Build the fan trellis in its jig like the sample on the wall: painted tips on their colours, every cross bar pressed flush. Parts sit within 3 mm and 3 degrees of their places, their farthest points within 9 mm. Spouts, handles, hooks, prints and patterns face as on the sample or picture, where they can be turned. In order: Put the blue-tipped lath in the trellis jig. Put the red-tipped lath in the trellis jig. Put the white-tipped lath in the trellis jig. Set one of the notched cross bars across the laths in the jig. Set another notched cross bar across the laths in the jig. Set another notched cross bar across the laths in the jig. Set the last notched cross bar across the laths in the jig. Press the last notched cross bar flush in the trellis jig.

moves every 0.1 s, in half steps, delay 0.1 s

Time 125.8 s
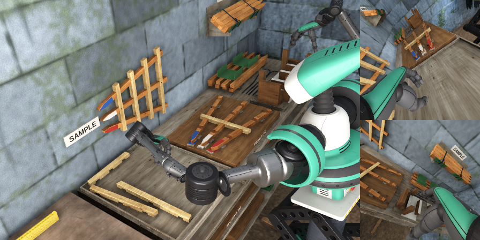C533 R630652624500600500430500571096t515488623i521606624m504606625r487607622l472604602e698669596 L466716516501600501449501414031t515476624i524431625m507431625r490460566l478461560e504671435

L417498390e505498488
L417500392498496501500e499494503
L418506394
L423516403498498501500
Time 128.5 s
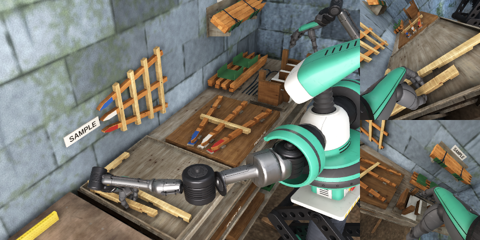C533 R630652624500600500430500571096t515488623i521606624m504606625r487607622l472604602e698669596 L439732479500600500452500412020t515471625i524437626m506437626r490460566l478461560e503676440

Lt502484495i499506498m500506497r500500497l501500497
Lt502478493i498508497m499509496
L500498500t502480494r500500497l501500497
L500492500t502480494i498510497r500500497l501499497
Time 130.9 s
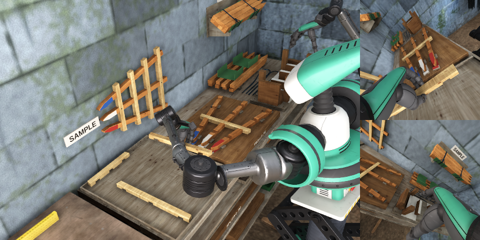C533 R630652624500600500430500571096t515488623i521606624m504606625r487607622l472604602e698670596 L493714537499600500447499415017t514469624i523438626m506438625r490457556l478459551e503668440

L594496604502504499500e487478582
L595498601e492476591
L596502599503502501500
L595500601503502501500
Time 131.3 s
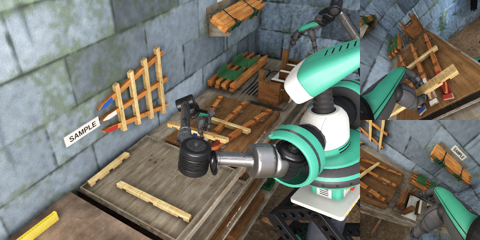C533 R630652624500600500430500571096t515488623i521606624m504606625r487607622l472604602e698670596 L514714560499600500446499416017t514469624i523438626m506438625r490457556l478459551e500664456

L593500602e512480607
L594498604500502500500
L595498601501502502500
L595500601503504501500e539488611
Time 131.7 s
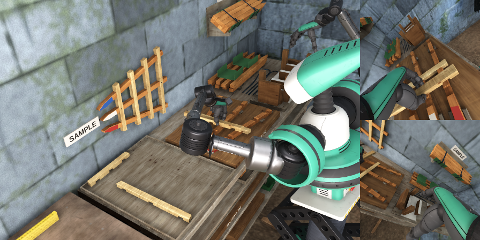C533 R630652624500600500430500571096t515488623i521606624m504606625r487607622l472604602e698670596 L532714580499600500444499417017t514469624i523438626m506438625r490457556l478459551e502660477

L592500600
L588502596
L580508586503502501500
L559516564e546506569
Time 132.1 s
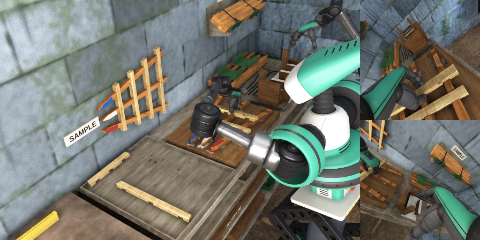C533 R630652624500600500430500571096t515488623i521606624m504606625r487607622l472604602e698669596 L550714600498600500443499418017t514469624i523438626m506438625r490457556l478459551e511659499

L535520540
L512518518
L503512505
L498506501500500500500
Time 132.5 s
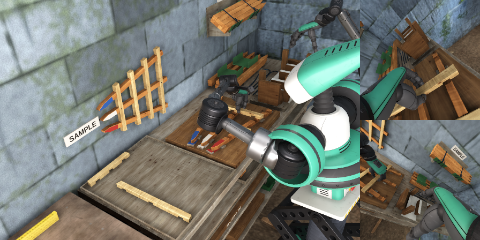C533 R630652624500600500430500571096t515488623i521606624m504606625r487607622l472604602e698669596 L557718607498600501442499418017t514469624i523438626m506438625r490457556l478459551e518661509

hold
L500498500
hold
hold
hold
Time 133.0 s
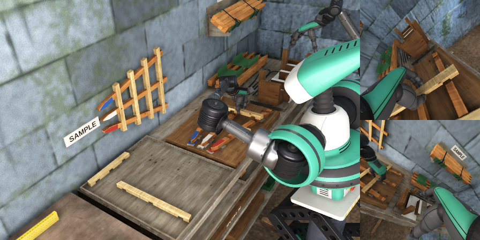C533 R630652624500600500430500571096t515488623i521606624m504606625r487607622l472604602e698669596 L557718607498600501442499418017t514469624i523438626m506437625r490457556l478459551e518661509

L500502500503498501500
L500506500504498500500
L502512499506498499500
L501514497506500499500
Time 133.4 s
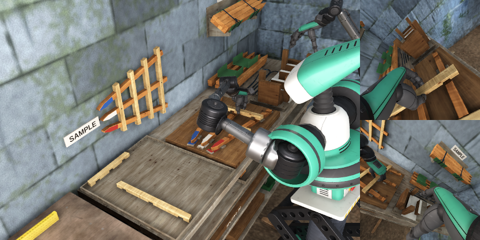C533 R630652624500600500430500571096t515488623i521606624m504606625r487607622l472604602e698669596 L557719607498600503443501418017t514469624i523438626m506438625r490457556l478459551e518661509

L501516497504500500500
L500516500
L500514500
L500508500
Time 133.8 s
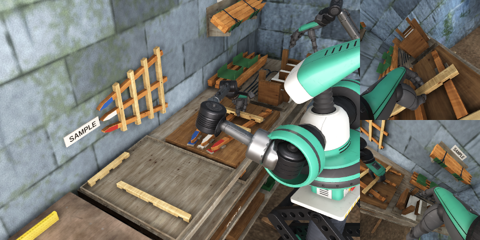C533 R630652624500600500430500571096t515488623i521606624m504606625r487607622l472604602e698669596 L557722607498600505443503418017t514469624i523438626m506438625r490457556l478459551e516663508

hold
hold
Lt502482495
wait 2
L502500499503500501500t503475491i499513495m499513494
Lt503474490i499514495m499514494
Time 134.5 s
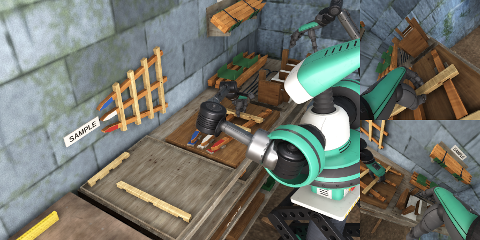C533 R630652624500600500430500571096t515488623i521606624m504606625r487607622l472604602e698669596 L557723607498600505443503418017t514469624i523438626m506437625r490457556l478459551e516663508

L502504499503500501500
L500506500t503473490
L500516500
L500522500
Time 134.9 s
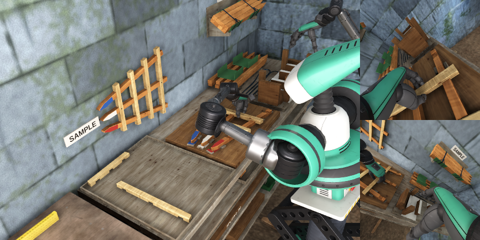C533 R630652624500600500430500571096t515488623i521606624m504606625r487607622l472604602e698669596 L557724607498600506443504418016t515469624i524438625m506438625r490457556l478459551e516664508

L500520500
L499518498
L499520498500500500500
hold
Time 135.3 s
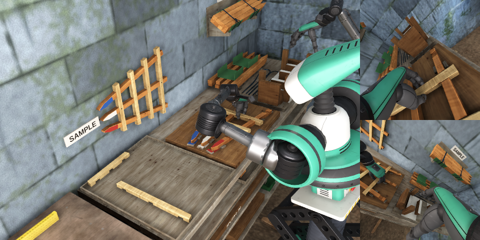C533 R630652624500600500430500571096t515488623i521606624m504606625r487607622l472604602e698669596 L557726607498600507443505418016t514470624i524439625m506438625r490457556l478459551e516665508

L499514498
L499508498
L500502500
L500498500
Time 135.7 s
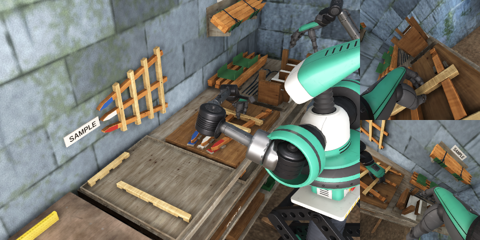C533 R630652624500600500430500571096t515488623i521606624m504606625r487607622l472604602e698670596 L557726607498600508443505418016t514470624i524439625m506438625r490457556l478459551e516665508

hold
hold
L499498498499500498500t504471488i497514495
L497498499498500496500t504470488
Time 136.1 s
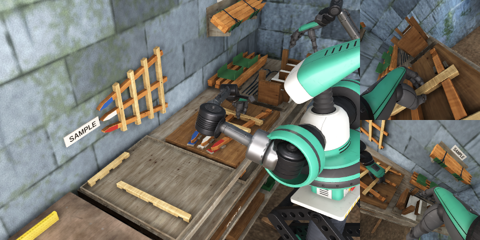C533 R630652624500600500430500571096t515488623i521606624m504606625r487607622l472604602e698670596 L557726607498600507443504418016t514470624i524439625m506438625r490457556l478459551e516665508

L497498499496500497500m500514494
L497498499496500497500i498515494e502500504
L500500500e503494501
L500502500
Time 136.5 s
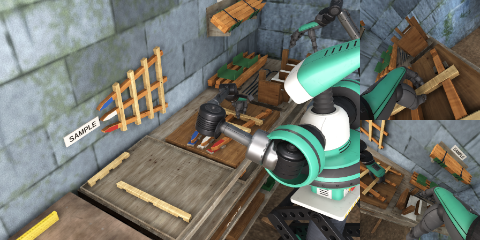C533 R630652624500600500430500571096t515488623i521606624m504606625r487607622l472604602e698670596 L557726607500600505443504418016t515469624i524439625m507438625r490457556l478459551e516665508

L502502499
L503506501
L503508501499500498500
L500512500
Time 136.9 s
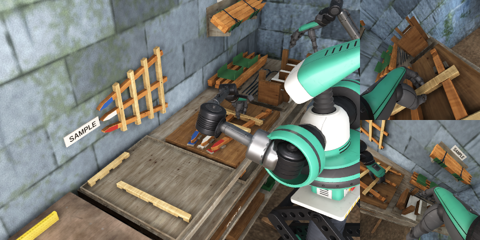C533 R630652624500600500430500571096t515488623i521606624m504606625r487607622l472604602e698669596 L557726607500600505443504418016t515470624i525439625m507439625r490457556l478459551e516665508

L500516500
L500518500
L500520500
hold
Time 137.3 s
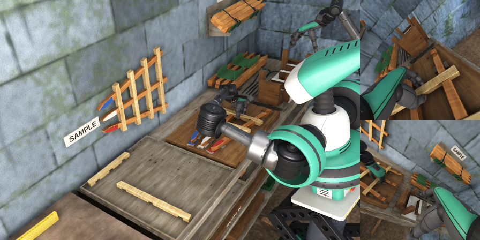C533 R630652624500600500430500571096t515488623i521606624m504606625r487607622l472604602e698669596 L557726607500600506444505418016t515470624i525439625m507439625r490457556l478459551e516665508

L500516500
L500510500
L502506499t505470487
L502502499
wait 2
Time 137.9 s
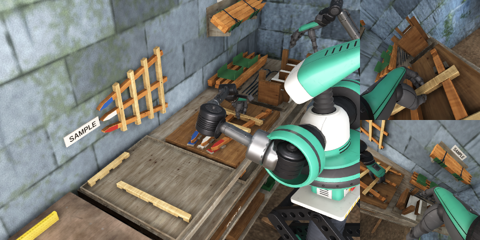C533 R630652624500600500430500571096t515488623i521606624m504606625r487607622l472604602e698670596 L557726607500600505443504418016t515470624i525439625m507439625r490457556l478459551e516665508

L502502499
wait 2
L499500498499500498500
L499500498498500496500
L497498499498500496500
L497498499496500497500
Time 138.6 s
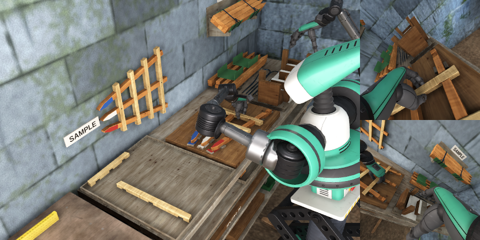C533 R630652624500600500430500571096t515488623i521606624m504606625r487607622l472604602e698670596 L557726607501600504443504418016t515470624i525439625m507438625r490457556l478459551e516666508

hold
L500502500
L501504502
L501506502
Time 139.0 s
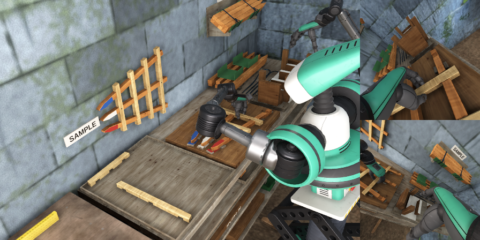C533 R630652624500600500430500571096t515488623i521606624m504606625r487607622l472604602e698670596 L557726607502600503443504418016t515470624i525439625m507438625r490457556l478459551e516666509

L501508502
L500512500
L502512499
L501512497
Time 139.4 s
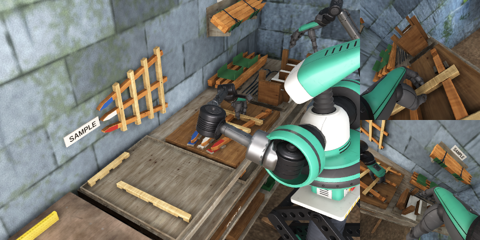C533 R630652624500600500430500571096t515488623i521606624m504606625r487607622l472604602e698670596 L557727608502600503443504418016t515470624i525439625m507438625r490457556l478459551e516667509

L500514500499500498500
L500514500
L500510500
L502504499
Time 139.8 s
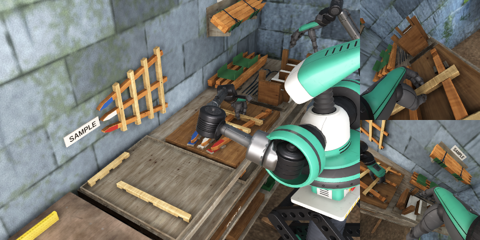C533 R630652624500600500430500571096t515488623i521606624m504606625r487607622l472604602e698669596 L557727608503600503444505418016t515470624i525439625m507439625r490457556l478459551e516668509

L502500499
L502496499
hold
hold
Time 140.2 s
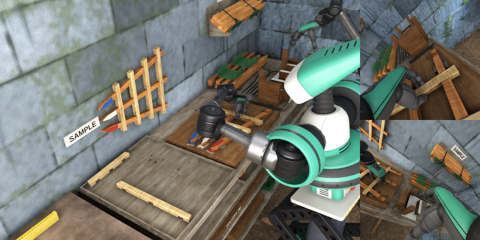C533 R630652624500600500430500571096t515488623i521606624m504606625r487607622l472604602e698670596 L557727608503600503443504418016t515470624i525439625m507439625r490457556l478459551e516667509

L500496500
hold
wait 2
L500500500
L500504500t504477492i497511496m499510496
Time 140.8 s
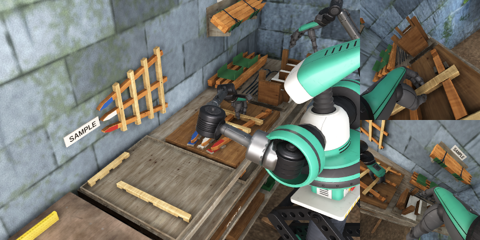C533 R630652624500600500430500571096t515488623i521606624m504606625r487607622l472604602e698670596 L557727608503600503443504418016t515470624i525439625m507439625r490457556l478459551e516667509

Lt501492498i499504499m499504499
L499504498t500501500i500499500m500499500
Lt500501500m500499500
L499502498t500501500i500498500m500498500
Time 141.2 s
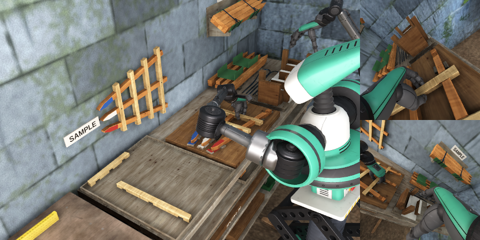C533 R630652624500600500430500571096t515488623i521606624m504606625r487607622l472604602e698669596 L557727608503600503443504418019t515472624i525437625m507437625r490457556l478459551e516668509

L500498500t500502500i500498500m500498500
L500496500t500505500i500495500m500494500r500501501l500501501
L502490499i500494500r500501502l501502503
L502482499i499496500r500502506l501502505
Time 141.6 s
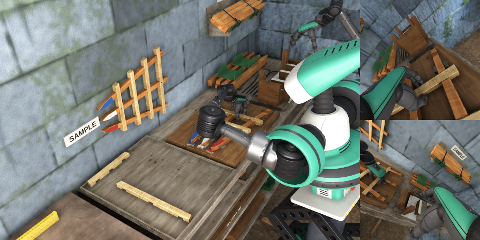C533 R630652624500600500430500571096t515488623i521606624m504606625r487607622l472604602e698670596 L557727607503600503444504418027t515475624i525433625m507432625r490457556l478459551e516668509

L498464496500498500500r500501504e500474496
L494450492500494500500r500503504
L477452474500480500500r500502504l500500502
L459466454498466501500
